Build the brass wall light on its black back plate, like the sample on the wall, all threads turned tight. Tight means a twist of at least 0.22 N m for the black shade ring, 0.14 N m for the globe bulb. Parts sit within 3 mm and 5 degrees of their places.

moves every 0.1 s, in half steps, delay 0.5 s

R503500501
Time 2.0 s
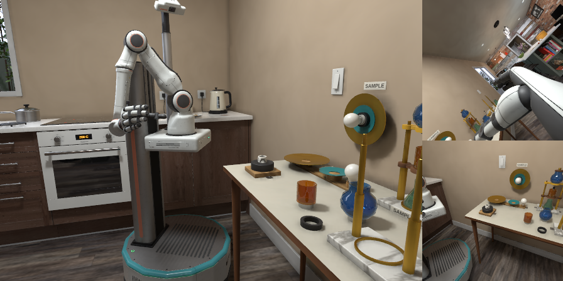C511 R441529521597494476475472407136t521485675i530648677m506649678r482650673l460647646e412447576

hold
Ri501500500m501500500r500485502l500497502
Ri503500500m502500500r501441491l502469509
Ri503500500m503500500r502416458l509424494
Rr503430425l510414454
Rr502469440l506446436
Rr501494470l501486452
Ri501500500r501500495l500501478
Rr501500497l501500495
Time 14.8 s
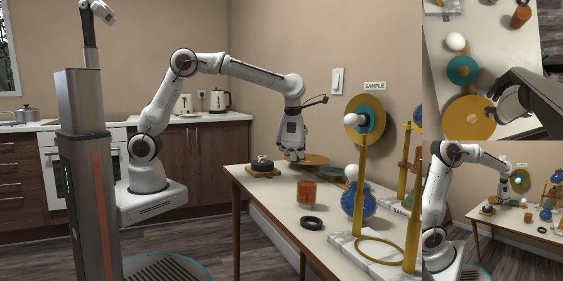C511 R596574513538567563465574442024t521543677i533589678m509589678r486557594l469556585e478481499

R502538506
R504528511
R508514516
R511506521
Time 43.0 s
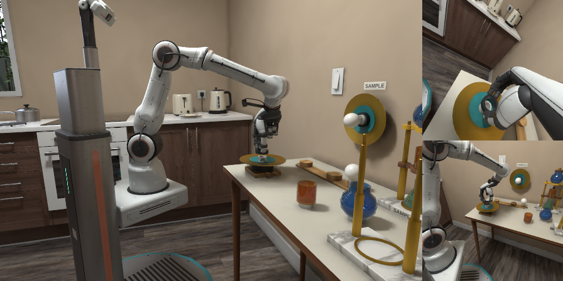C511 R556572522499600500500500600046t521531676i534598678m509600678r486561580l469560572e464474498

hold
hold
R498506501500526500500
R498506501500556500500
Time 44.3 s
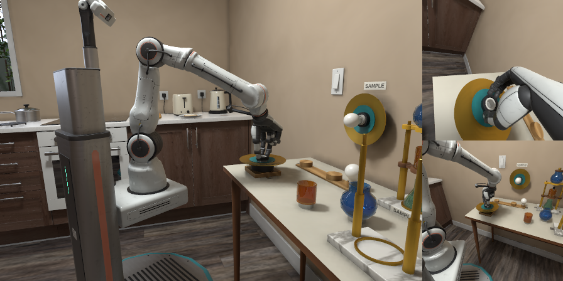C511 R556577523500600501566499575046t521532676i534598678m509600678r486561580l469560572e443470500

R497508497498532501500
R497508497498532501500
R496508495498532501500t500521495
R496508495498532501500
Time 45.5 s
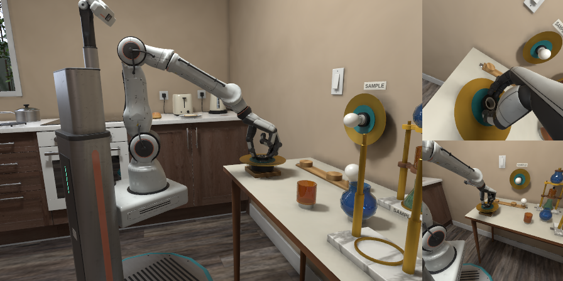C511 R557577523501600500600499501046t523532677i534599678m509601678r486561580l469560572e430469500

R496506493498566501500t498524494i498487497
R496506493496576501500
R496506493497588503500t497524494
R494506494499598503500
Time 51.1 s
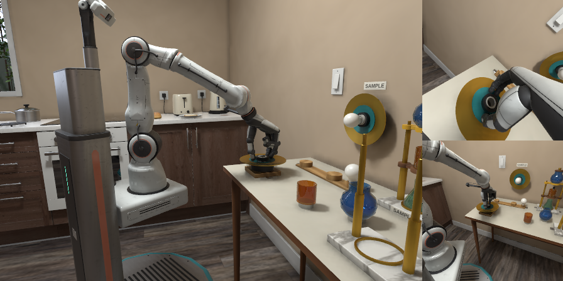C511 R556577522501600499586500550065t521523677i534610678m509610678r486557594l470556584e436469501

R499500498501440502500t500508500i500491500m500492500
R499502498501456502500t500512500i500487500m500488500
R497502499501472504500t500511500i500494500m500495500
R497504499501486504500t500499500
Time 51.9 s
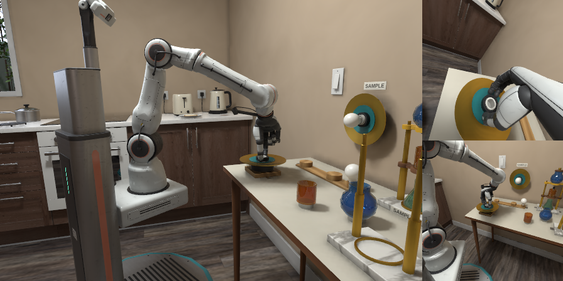C511 R556578522501600500523500597049t521530677i534600679m509601678r486557594l470556584e459473499

R497500499500504500500t502525495i499488498m500488497r500500496l501501496
R498500501500524500500t501524495r500500496
R500500500498550501500r500501496l500501497
R500500500498566501500r500501496l500501497
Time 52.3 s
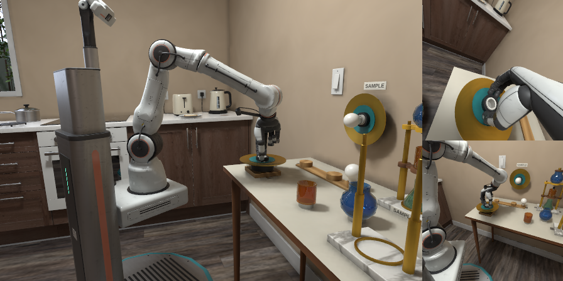C511 R556578522500600501518499598048t521531676i534599678m509601677r486557591l470556582e460473498

R497500499499572498500
R497500499499572498500t503524494r499501496l500501497
R497502499499560498500
R497502497497546499500
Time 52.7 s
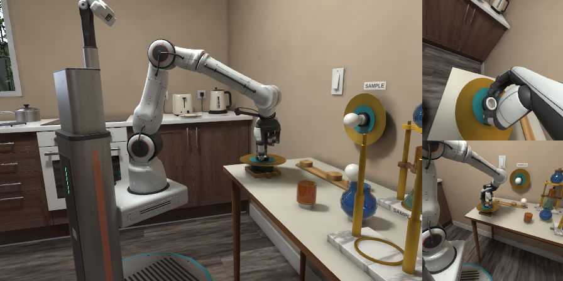C511 R556578522500600501531499595046t521531676i534598678m509600678r486557586l470557577e455472499

R497502497497540499500i498488497m500487496r500502498l500501499
R497502497497538499500
R497502497497538499500
R497502497496536501500
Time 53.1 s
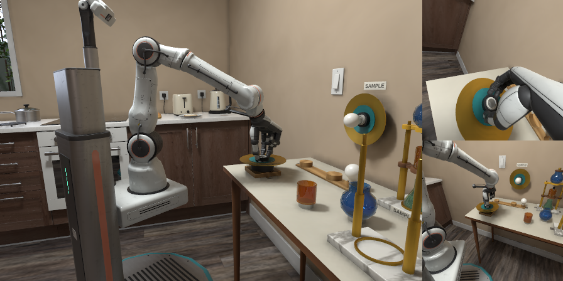C511 R556578523500600501574500567046t520532676i534598678m509601678r486559582l469558574e441469501

R496502495496536501500
R496502495498532501500
R496502495498530501500
R496502495498530501500
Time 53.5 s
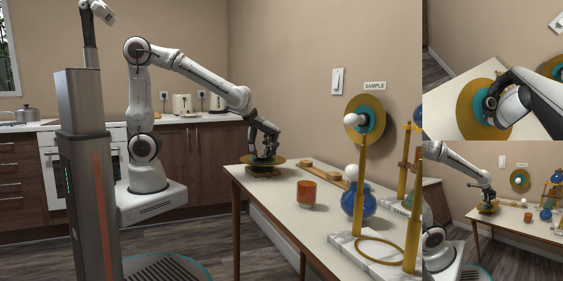C511 R556578523501600501591499542046t522533676i535599678m510602678r486560580l469560572e434469501

R496502495498530501500t500522495i497486497m499486496r500501500
R496502495499532503500
R496502495497534503500
R496502493497538503500
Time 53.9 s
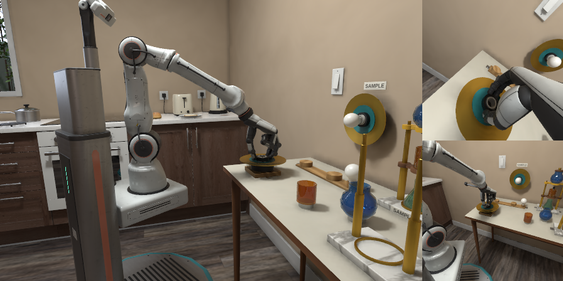C511 R556578523501600501598499518046t523533676i535600678m510602678r486560579l469560572e431469500

R496502493498544501500
R496502493498548501500t498522495
R496502493498550501500
R496502493499558503500
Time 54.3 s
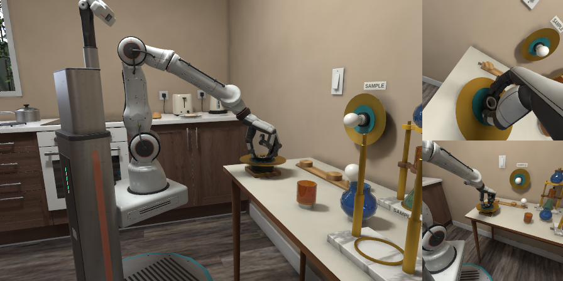C511 R556578523501600501600499495047t523533676i534600678m509601678r486561580l469560572e431469500

R496502493499576503500
R493502492499590503500
R493502492499600503500t496523494
R492502494499604504500
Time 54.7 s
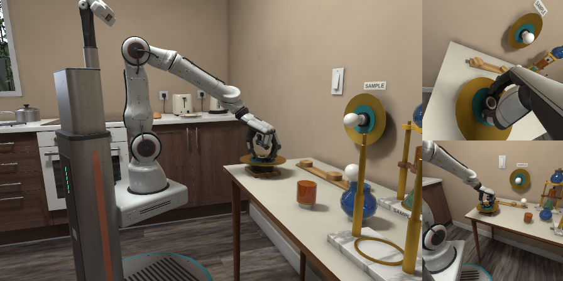C511 R556578523502600500593498463047t524532676i534600678m509601678r486561580l469560572e435469501

R492502494499608504500
R490502495499610504500
R491500497499610504500t495525494i499488497m500490497
R489500499499610504500
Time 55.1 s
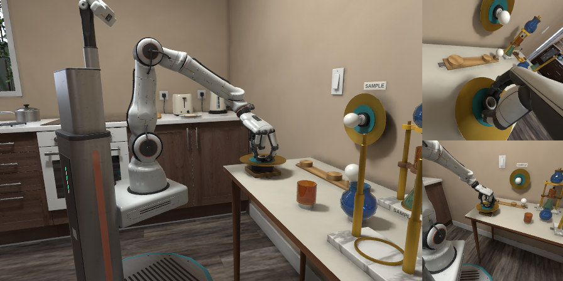C511 R557578523502600500557499418047t524532676i534599678m509600678r486561580l469560572e450471508

R490500501501608504500
R490500501503612501500
R490500501503610501500
R492500503503608501500i498491498m499491497
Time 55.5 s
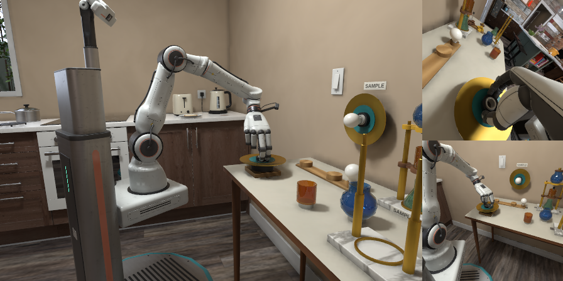C511 R557578522501600499479499402047t524530676i534598678m509599678r486561580l469560572e472479517

R493500504503606501500
R493498504503600501500t500522496i498493499m499492498
R493498504504586501500t501509499i499497499m500496499
R495498504504568501500t501500500i501500500m501500500
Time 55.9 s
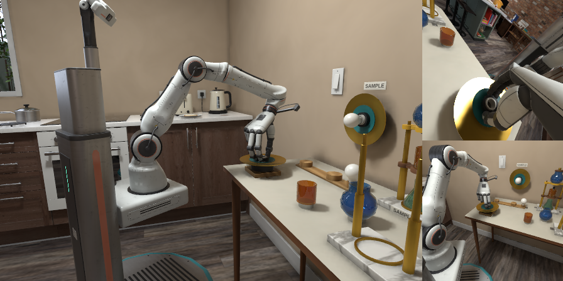C511 R556578522501600498414500449047t520529676i535596678m510598678r486561580l469560572e487488516

R495498504504528499500t501499500i501501500m500501500
R496496501504484499500t501499500i500502500m500502500
R496496501502444499500t500499500i500503500m500503500
R499498503500418500500t499498500i500506500m500505500r500500501l500500501
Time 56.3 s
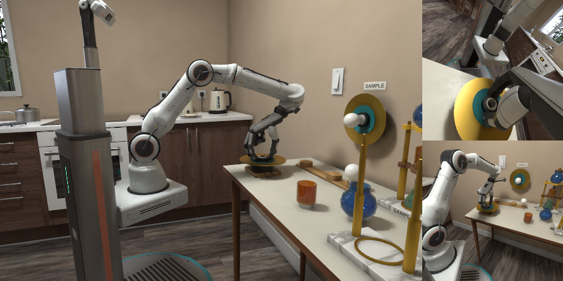C511 R556579522499600498403500524047t518529676i534596678m509599678r486561580l469560572e490489507

R499498503500404500500t500495499i500511500m500508500r500500504l500500504
R498498501498396501500t501495499i499509500m499507500r500499506l501497507
R498496501496396501500t502497500i499507500r500497510l501496508
R500496500496392501500t501500500i499504500
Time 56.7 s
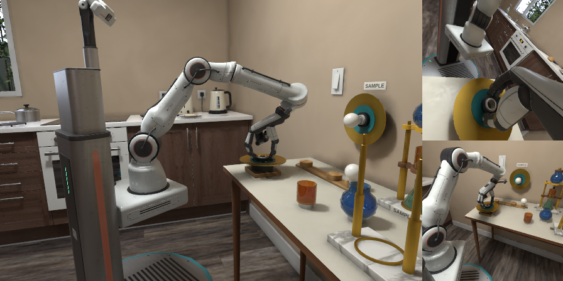C511 R556578522499600500405499532052t520525677i535598678m510600678r486561580l469560572e490489508

R499496498498392501500r499499503l500500502
R497496499497394499500t500501500r500500503l501500502
R499496498497392499500t500501500l501500502
R499496498497396499500t500503500m500499500r500499503l501499503
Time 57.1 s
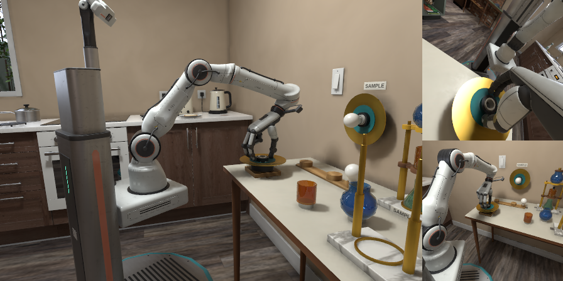C511 R556578522499600500408500461066t520521676i534607678m509609678r486560585l469558578e486487516

R499496498499394498500t500506500i500498500m500497500r500499499l501500500
R498496501499396498500t500509499i500496500m500496499r500500496l501501496
R498496501499398498500t500499500i500499500m500501500r500500501l500500501
R498496501499402498500
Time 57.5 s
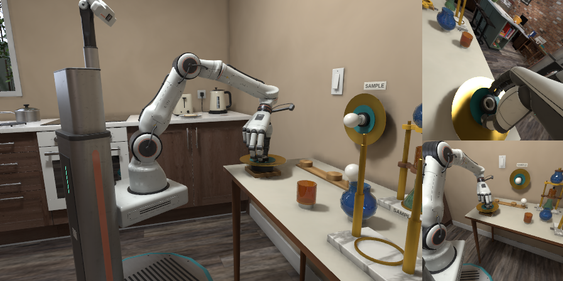C511 R556578522499600499464499407067t521522676i533610678m509609678r486558591l469556582e471478517

R498496501499406498500l500500503
R498496501501416497500l500500501
R497498499502424499500t500498501
R499498498501436497500
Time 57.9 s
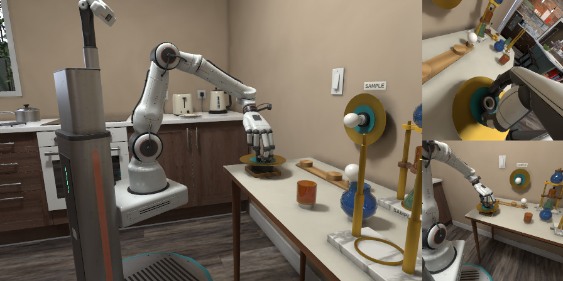C511 R556578522499600499542499409057t522529676i533608678m509606677r486557590l470556581e450471508

R499496498501454497500t499498501l501500500
R497498499501464497500
R500500500502468499500
R500500500502468499500t499499500
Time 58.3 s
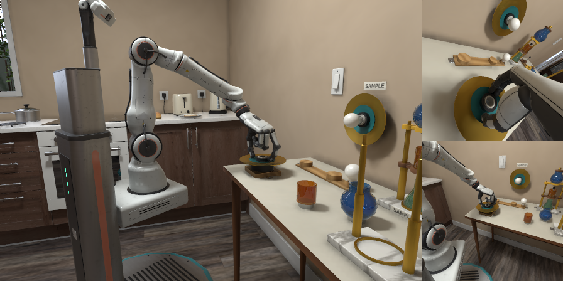C511 R556578522499600499589500455063t522524676i533609678m509609678r486557594l469556585e435469501

R499500498502468499500i500501501
R499500498501468497500
R499500498501468497500
R500500500502468499500
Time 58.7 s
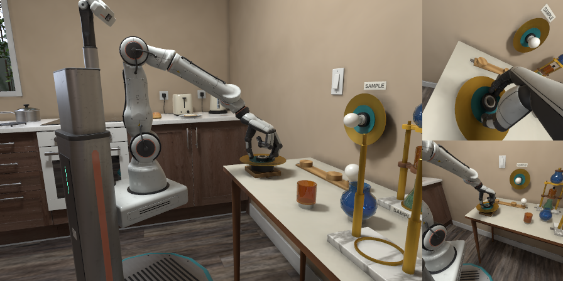C511 R555577522500600499599500489064t522524677i533609678m509609678r486557594l470556585e431469500

R500500500502468499500
R500500500502468499500t499499499
R500500500502468499500
R500498500502468499500
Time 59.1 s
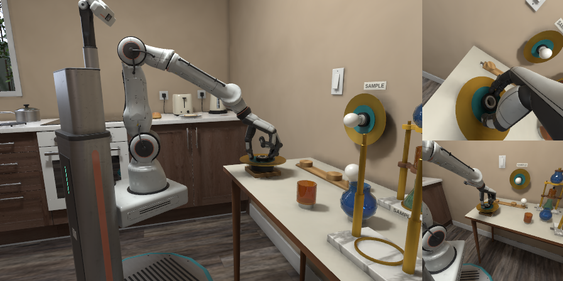C511 R556577522500600499599500513065t521523677i533610678m509609678r486557594l470556585e430469500

R500498500501466502500
R500498500501456502500
R500498500502450499500t501501500
R502498499502446499500
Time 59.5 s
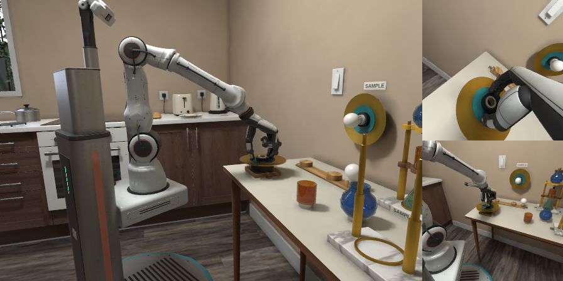C511 R556577522501600499593500536065t521523676i533610679m509609678r486557594l470556585e433469501

R500500500503442501500
R500500500503432501500
R499500498501434502500t500504500i500494499m500495500
R499502498501448504500t500510500i500488499m500490500
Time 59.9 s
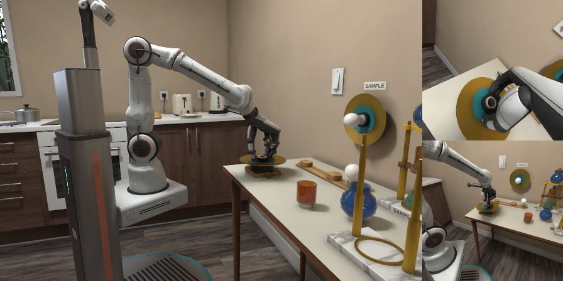C511 R556577522500600499578500562065t521523676i533610679m509609678r486557594l470556585e440469501

R499504498501466504500t500511501i500488500m500488501
R499504498501482502500t500509500i500496500m500495500
R497504499499490503500t500501500m500499499
Rt500510497i499496498m500495497r500500497l500500497
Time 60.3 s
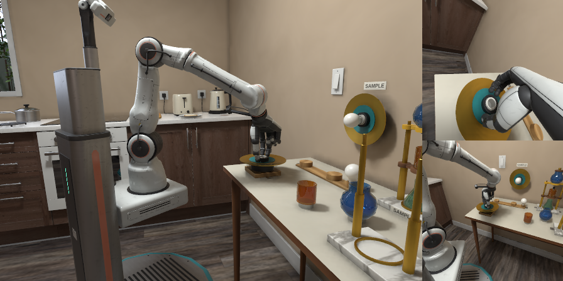C511 R556577522502600500541499591065t521523676i533610679m509609678r486557594l470556585e453471499

Rt501519496i499490498m500489497r500500496l501500496
Rt501523495i499489498m500488497r500500496
Rt501524495i499489498m499487497r500500496l501501496
R498502501500514500500i499489498r500500496
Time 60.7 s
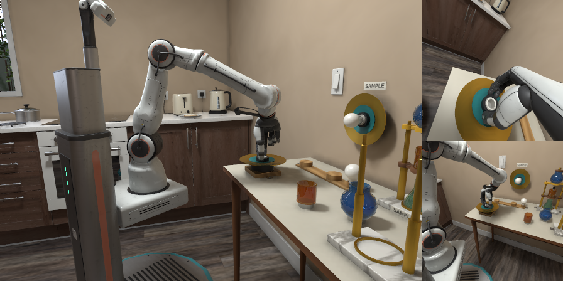C511 R556578522501600501519499598049t522530677i534600678m509602679r486557594l470556585e460473498

R498502501500540500500r500500496l501501497
R499502498500560500500r500501496l500501497
R499502498499570498500
R499504498497572499500m500487496r499501496l500501497
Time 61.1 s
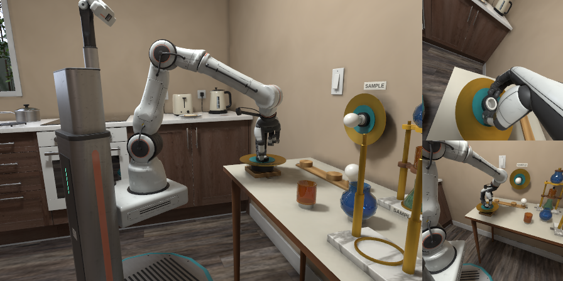C511 R556578522500600500518500598047t522531676i534598678m509601678r486557590l470556581e460473498

R499502498497568499500
R497504497499554498500r499501497l500501497
R497504497499544498500
R497504497497540499500i498489497r500502498l500501498
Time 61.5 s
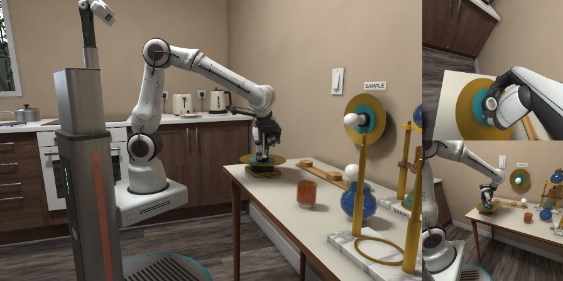C511 R556578523500600501548499588046t522531676i534598678m508601678r486558585l470557577e449470500

R496504495498538501500
R496504495498538501500
R498504494498536501500i498487497m500485496r500502499
R496504495498532501500
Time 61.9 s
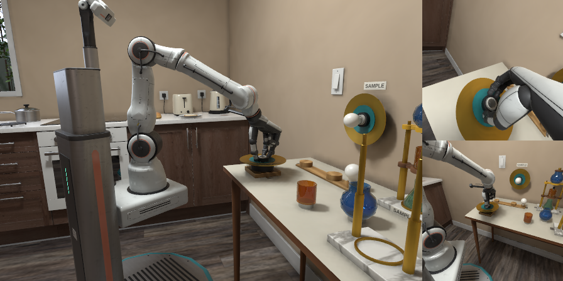C511 R556578523500600501582499558046t522532676i534598678m509601678r486558581l469559573e437469501

R496504495498532501500
R496504495498532501500
R496504495498532501500
R496504493498532501500
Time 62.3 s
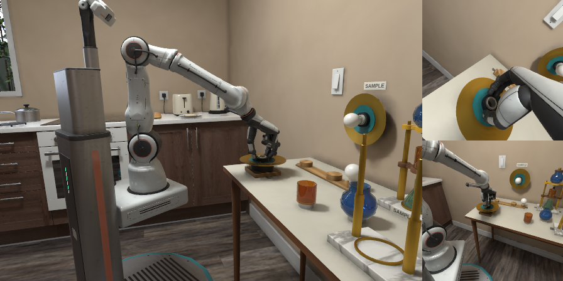C511 R556578523501600501595499533046t523533676i534600678m509602678r486560580l469559572e432469501

R496504493498532501500t498522495
R496504493498536501500
R496504493498542501500
R496504493498548501500
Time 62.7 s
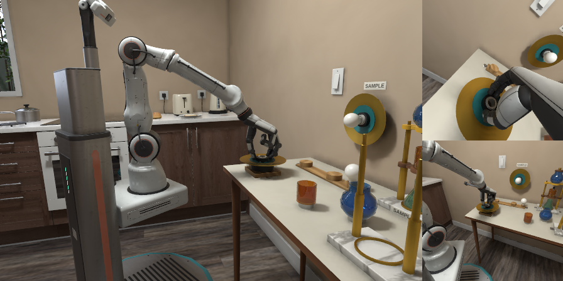C511 R556578523501600501600499510046t524533676i534600678m509602678r486561579l469559572e431469500

R496504493499550503500
R495504491498550501500
R493504492498568501500t496522495
R493504492499586503500
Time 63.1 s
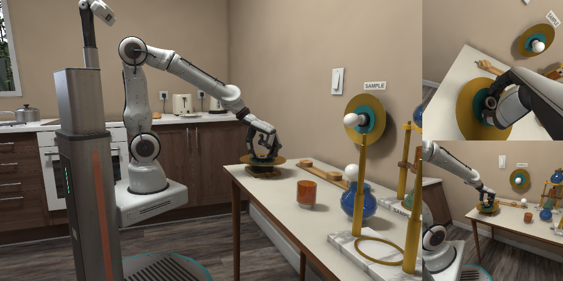C511 R556578523501600500599499485046t524533676i535600678m509602678r486561579l469559572e432469500

R494504494499598503500
R492504494499602503500
R492502494499606503500t494523494m500487496
R490502495499608503500
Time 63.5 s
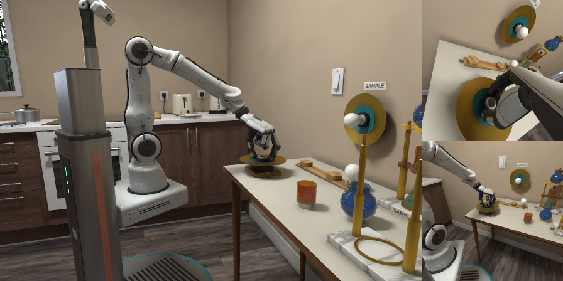C511 R556578523502600500586499450047t525532676i535600678m509601678r486561579l469559572e439469502

R490502495499612503500
R489502497499612504500
R489502499501612504500t493525494i498489498m499490497
R490502501501612502500
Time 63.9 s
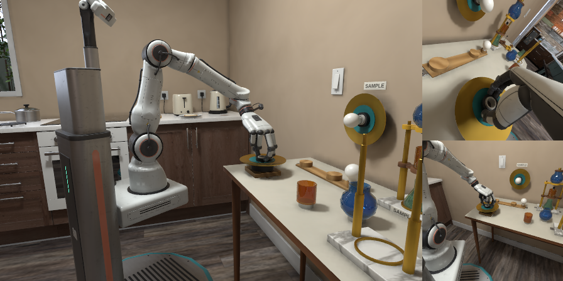C511 R557578523501600500531499405047t525532677i535599678m509600678r486561579l469559572e458473512

R490502501501612502500
R491502503501612502500
R491502505503608503500i498492498
R491500505503604501500
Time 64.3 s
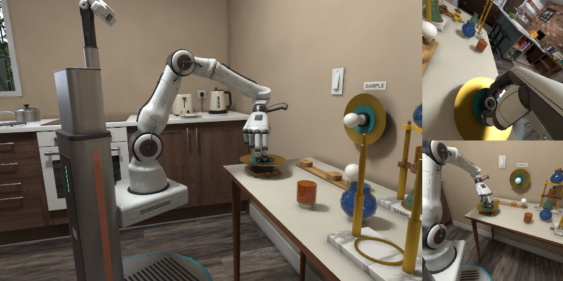C511 R557578522501600499452499413047t525530677i534597678m510599678r486561579l469559572e478483518

R491500505503596501500t498515497i499495498m500494498
R492500507503578501500t501502500i500499500m500499500
R494498506503550501500t501499500i500501500m500501500
R495498504502506499500t501499500i500502500m500502500
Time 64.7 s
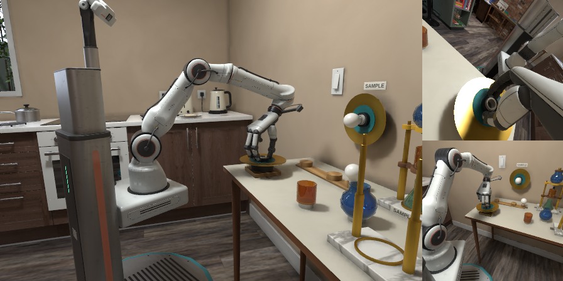C511 R556578521500600498403500477047t521530677i534596678m509599678r486561579l469559572e490489513

R496498501502462499500t500500499i500503500m500503500
R496498501502426499500t500499500i500503500m500503500
R498500501500406500500t499496500i500510500m500507500r500498503l501498503
R498498501498394501500t499495500i499510500m500507500r500498505l500498505
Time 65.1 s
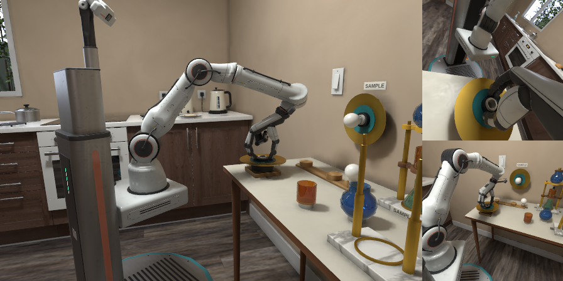C511 R556579522499600499408499540049t521527677i535597678m509599678r486561579l469559572e489488506

R500498500496392501500i499511500r500497510l501496506
R500498500496388499500t500497500i499508500m500503500l501498507
R499498498496390499500r500500505l501500505
R499498498497388499500i501504501r500500503l500501504
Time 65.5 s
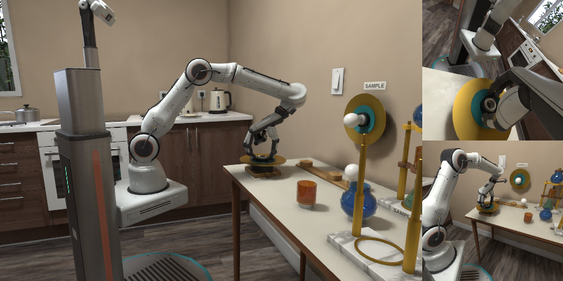C511 R555578522500600501400499506055t522524677i534600678m509603678r486561579l469559572e490489511

R499498498497390499500t500501500i501500501r500499504l500500504
R499498498497390499500t500505500m499499500l501499502
R499498498497392499500t500510500i500496500m499496500r500500499l501500499
R500498500499392498500t500514499i500494499m500494499r500500496l501501496
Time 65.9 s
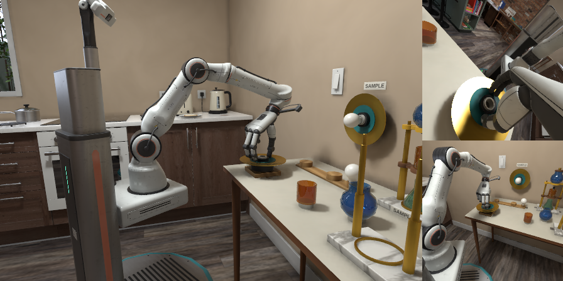C511 R556578522499600500428500431067t521521676i533611677m509609678r486558589l470555580e480484518

R500498500499392498500t500508499m500496499r500500496
R500496500501398497500t499493500i500501500m500503500r500500503l500500502
R497496499501402497500t499491500m500505501r500500503l500500503
R497496499501418496500t499491501
